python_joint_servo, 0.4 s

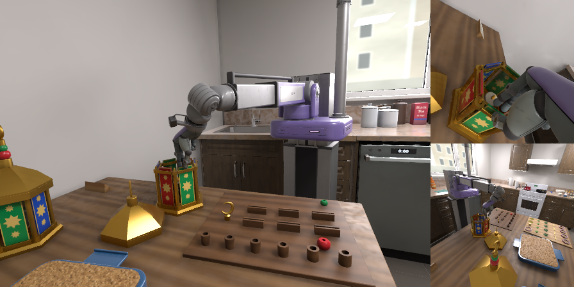R joints 0 90 235 -37 -99 104, 750 -115 1007, 1 -3 -100, -29 -96 3, 8, tips 15 36 121, 23 59 122, 6 59 122, -8 28 66, -17 31 56. Torso joints 711. Base. Camera 1231 412 1200, -76 -62 -19, -62 78 -6
arm.servo_j([-0.001, 1.563, 0.235, -0.652, -1.732, 1.814])
arm.gripper.move(0.008)
arm.move_thumb(0.015, 0.036, 0.121)
arm.move_index(0.023, 0.059, 0.122)
arm.move_middle(0.006, 0.059, 0.122)
arm.move_ring(-0.008, 0.028, 0.066)
arm.move_little(-0.017, 0.031, 0.056)
torso.move(0.711)
base.move(0.000, 0.000, 0.000)

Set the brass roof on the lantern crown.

arm.gripper.move(0.016)
arm.move_thumb(0.015, 0.032, 0.122)
arm.move_index(0.023, 0.063, 0.123)
arm.move_middle(0.006, 0.063, 0.123)
arm.move_ring(-0.008, 0.030, 0.076)
arm.move_little(-0.017, 0.032, 0.068)
